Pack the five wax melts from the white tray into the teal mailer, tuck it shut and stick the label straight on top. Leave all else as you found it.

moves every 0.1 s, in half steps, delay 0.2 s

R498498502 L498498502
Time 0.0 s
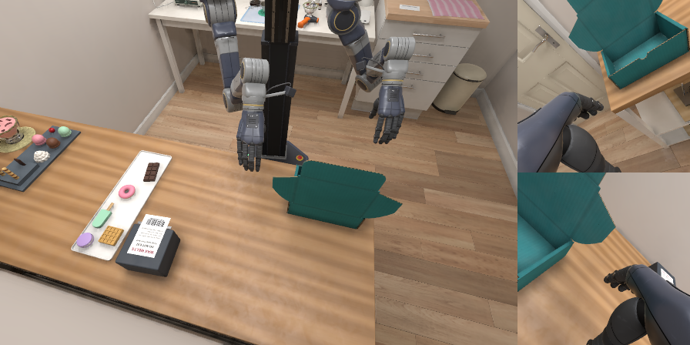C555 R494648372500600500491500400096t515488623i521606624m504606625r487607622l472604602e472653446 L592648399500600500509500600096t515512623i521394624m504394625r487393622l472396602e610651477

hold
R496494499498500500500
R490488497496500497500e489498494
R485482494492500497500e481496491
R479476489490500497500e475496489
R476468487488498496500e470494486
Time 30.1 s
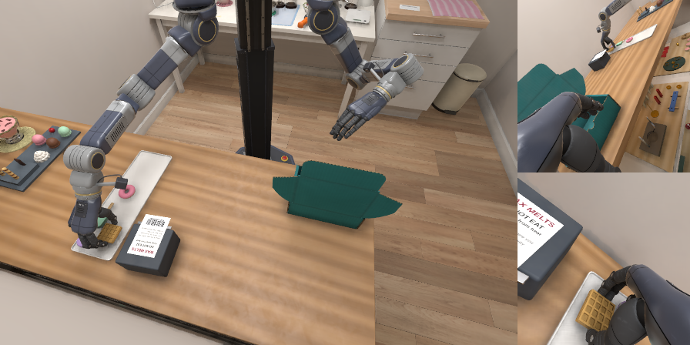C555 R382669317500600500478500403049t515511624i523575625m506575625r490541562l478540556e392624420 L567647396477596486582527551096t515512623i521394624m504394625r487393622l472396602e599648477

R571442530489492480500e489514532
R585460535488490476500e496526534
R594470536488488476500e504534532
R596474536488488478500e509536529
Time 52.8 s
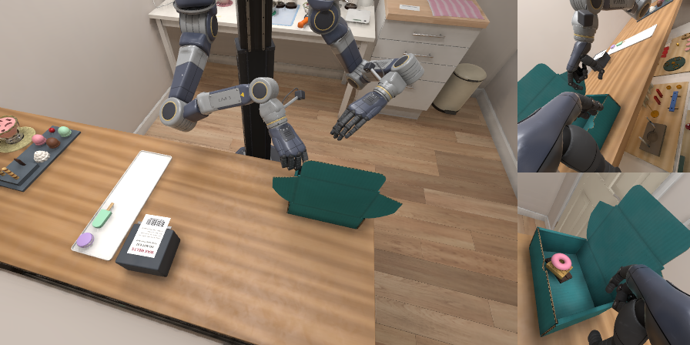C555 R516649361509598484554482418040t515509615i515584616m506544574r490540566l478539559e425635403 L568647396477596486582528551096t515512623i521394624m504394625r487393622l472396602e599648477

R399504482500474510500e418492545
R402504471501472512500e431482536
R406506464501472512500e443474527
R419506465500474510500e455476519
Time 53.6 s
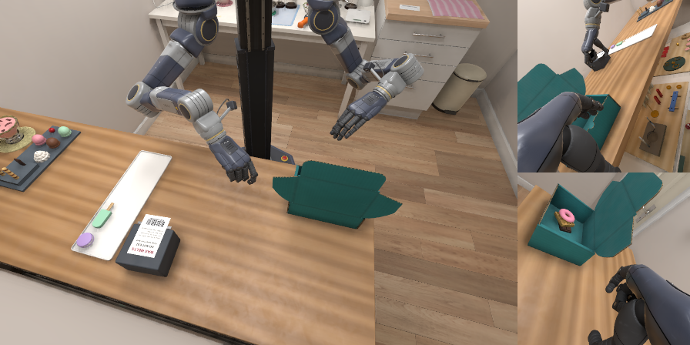C555 R479651350501599485580491441040t515509615i515584616m506544574r490540566l478539559e399630416 L567647396477596486582527551096t515512623i521394624m504394625r487393622l472396602e599648477

hold
R500498502500498500500
R499498502
hold
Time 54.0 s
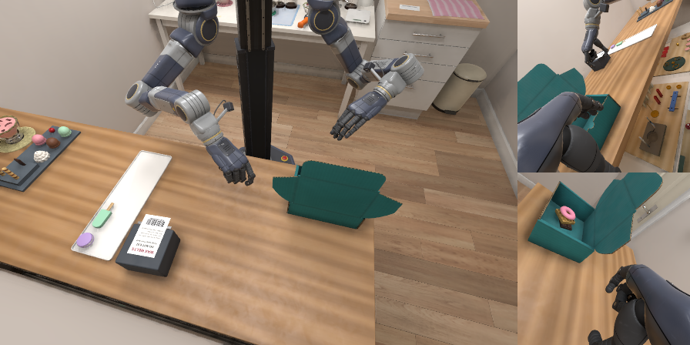C555 R479651350501599485581491442040t515509615i515584616m506544574r490540566l478539559e399630416 L567647396477596486582527551096t515512623i521394624m504394625r487393622l472396602e599648477

hold
hold
R500500502
R502502501
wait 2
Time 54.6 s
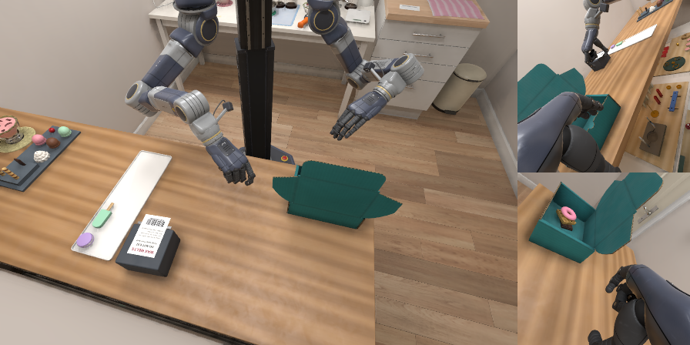C555 R479652350501599485581491442040t515509615i515584616m506544574r490540566l478539559e399630416 L567647396477596486582527551096t515512623i521394624m504394625r487393622l472396602e599648477

hold
B500497500
B498487500
B496473500
B495460501
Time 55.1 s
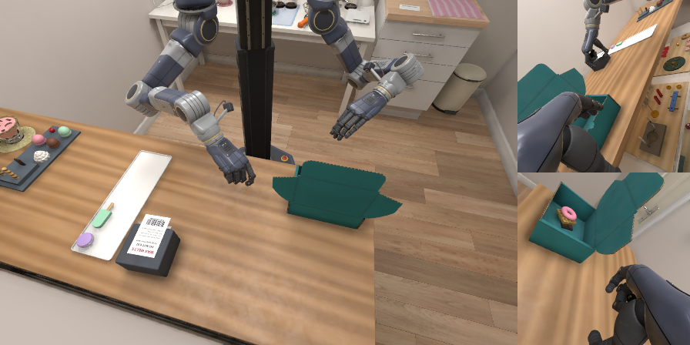C555 R479652350500599485581491442040t515509615i515584616m506544574r490540566l478539559e397630416 L567647396476596486582528551096t515512623i521394624m504394625r487393622l472396602e597648477

B494451501
B493444500
B492441500
B493443501
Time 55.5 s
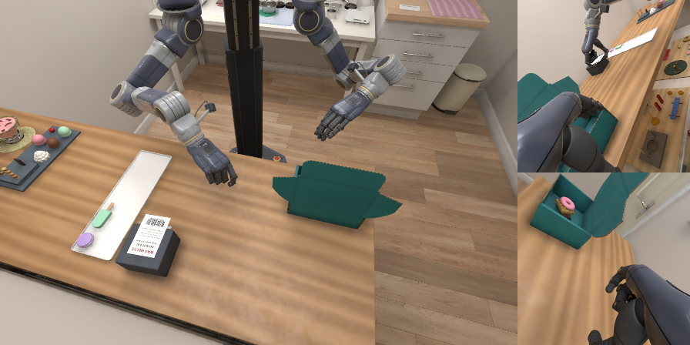C555 R459652349501599486581491442040t515509615i515584616m506544574r490540566l478539559e376630415 L548647395477596485582527551096t515512623i521394624m504394625r487393622l472396602e576648475

B494448501
B494456501
B495467500
B497480500
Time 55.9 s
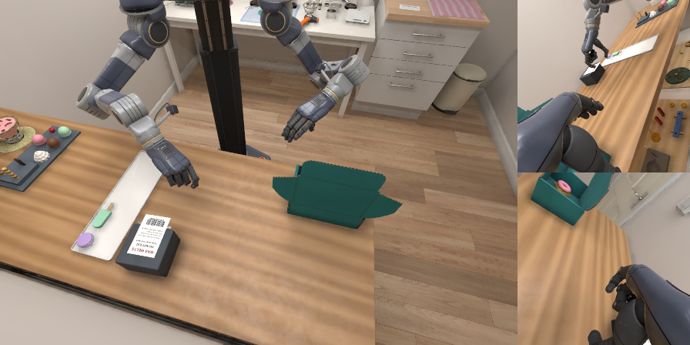C555 R435652348501599486581491443040t515509615i515584616m506544574r490540566l478539559e353630413 L523647394477596485582527551096t515512623i521394624m504394625r487393622l472396602e553648475

hold
hold
hold
hold
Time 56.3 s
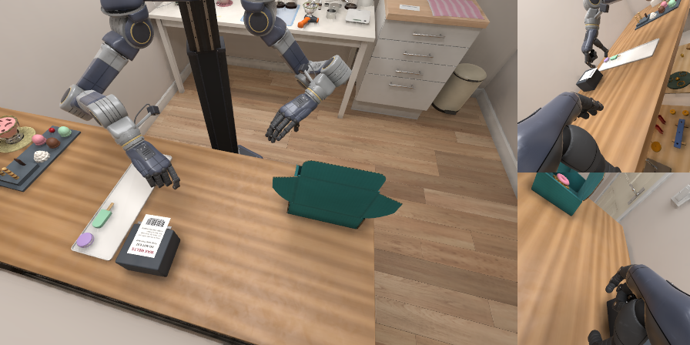C555 R427652347501599486581491443040t515509615i515584616m506544574r490540566l478539559e348630413 L516647394477596486582527551096t515512623i521394624m504394625r487393622l472396602e547648475

hold
hold
hold
hold
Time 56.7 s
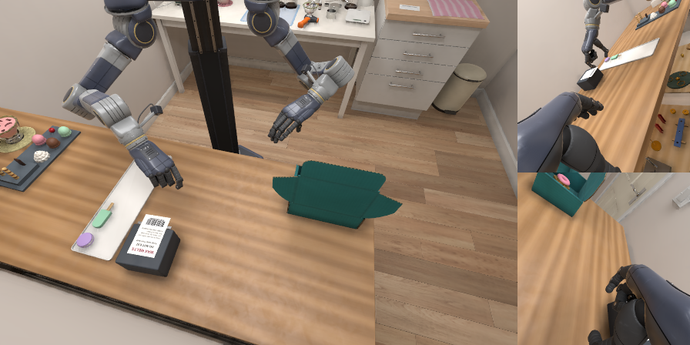C555 R428652347501599485581491443040t515509615i515584616m506544574r490540566l478539559e348630413 L516647394477596485582527551096t515512623i521394624m504394625r487393622l472396602e548648475

hold
hold
R478500495502498500500
R454500487502494500500
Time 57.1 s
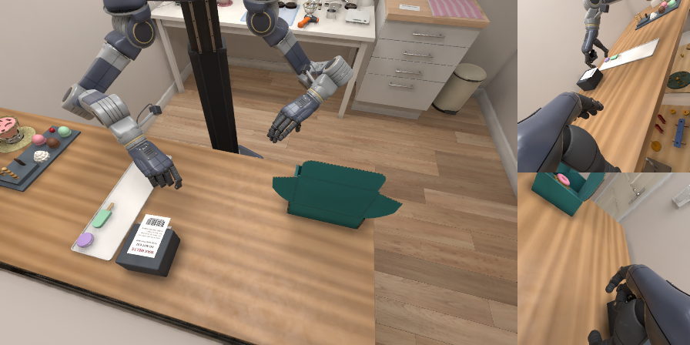C555 R428652347501599486581491443040t515509615i515584616m506544574r490540566l478539559e348630413 L516647394477596485582527551096t515512623i521394624m504394625r487393622l472396602e548648475

R431502478504490501500
R417502473506488501500
R410502470506488501500
R408504471507488502500e484478502
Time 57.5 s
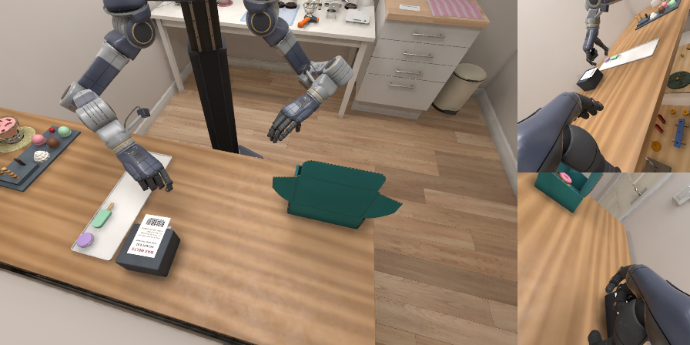C555 R417652343501599488584493447040t515509615i515584616m506544574r490540566l478539559e345629416 L516647394477596485582527551096t515512623i521394624m504394625r487393622l472396602e548648475

R410504470507488502500e486474495
R410502468504488501500e491474490
R410502470504488501500
R410502470507488502500
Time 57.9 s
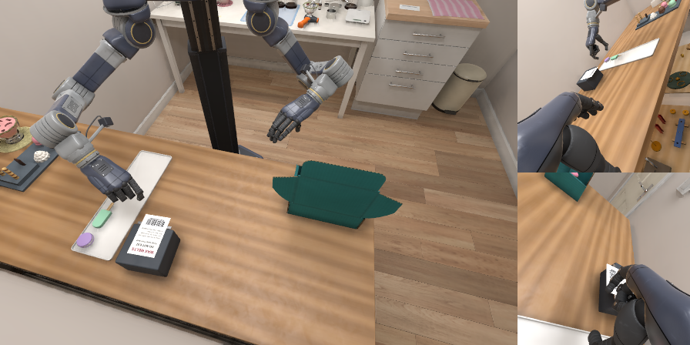C555 R397653336501600493589496455040t515509615i515584616m506544574r490540566l478539559e342624416 L516647394477596485582527551096t515512623i521394624m504394625r487393622l472396602e547648475

R413504472507488502500
R419502472505488503500
R433502479504490501500
R451500485504494501500
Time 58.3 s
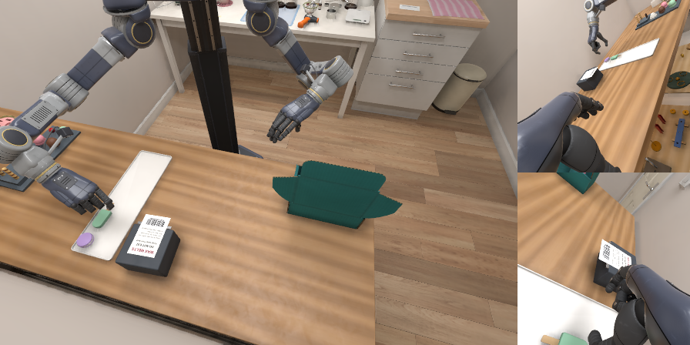C555 R377654329501600498593498463040t515509615i515584616m506544574r490540566l478539559e343617410 L516647394477596485582527551096t515512623i521394624m504394625r487393622l472396602e547648475

R476500494
R494498499
hold
hold
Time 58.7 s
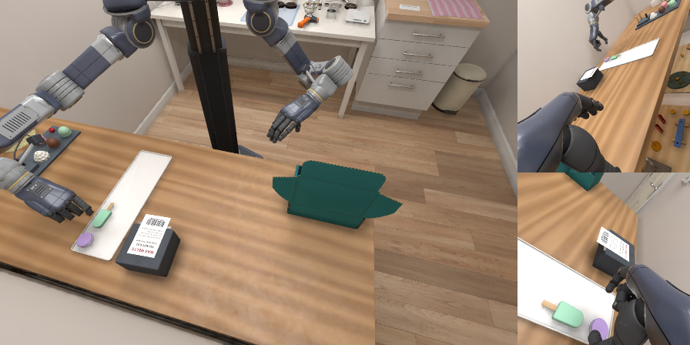C555 R369655326501600500594500467040t515509615i515584616m506544574r490540566l478539559e345614407 L516647394477596485582527551096t515512623i521394624m504394625r487393622l472396602e547648475

hold
Rt501498502i500503503m500500504
Rt502492507i503510508m499504523
R500500502500498500500t501485508i504514508m499526543
Rt495483505i505517504m500552545
